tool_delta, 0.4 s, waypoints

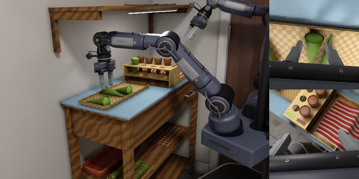R 294 161 1456, -58 81 -7, -11 0 99, 110. L -144 360 1207, 5 100 -3, 52 0 85, 53. Base. Camera 412, -1 30 95, 100 2 0

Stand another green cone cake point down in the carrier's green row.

R500500500500500501500 L500498524500500501496 B500500500
